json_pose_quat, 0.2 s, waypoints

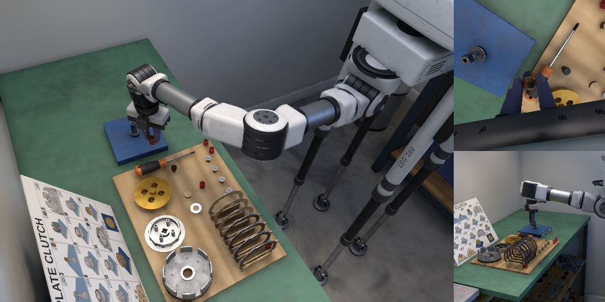R 740 -283 111, -1 1 -100, -67 74 1, 23. Base. Camera 932 410 933, -35 -52 -78, -87 49 7
{"arm": {"position": [0.740, -0.283, 0.111], "rotation": [0.001, 0.361, -0.933, -0.004], "gripper": 0.023}, "base": [0.000, 0.000, 0.000]}

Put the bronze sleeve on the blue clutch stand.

{"arm": {"position": [0.754, -0.337, 0.121], "rotation": [0.000, 0.360, -0.933, -0.002], "gripper": 0.000}}
